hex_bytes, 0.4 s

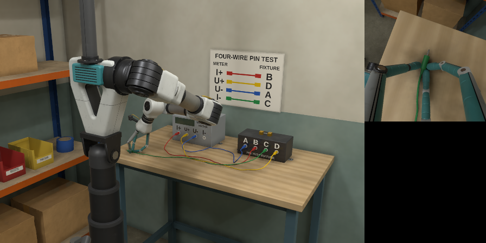R -256 705 1847, -40 88 25, 68 10 73, 9, tips 0 -16 200, 9 5 200, -5 5 197. Base. Camera 716, 0 28 96, 100 0 0

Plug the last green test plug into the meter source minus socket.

800800800800800800DDE80095F75E6777177149B870871B800800800
